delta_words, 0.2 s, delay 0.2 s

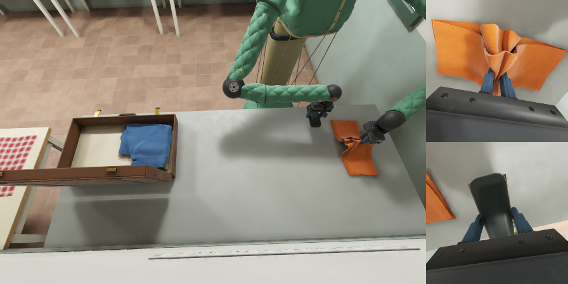R 590 1025 666, 0 100 0, -100 0 3, 60. L 804 1003 486, 0 100 0, -1 0 100, 15. Base. Camera 1894, -2 90 43, 100 2 0

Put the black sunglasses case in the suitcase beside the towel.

R left 15 up 42 near 3 ccw 1 close 10 L left 5 up 57 near 4 ccw 1 close 7 B500500500
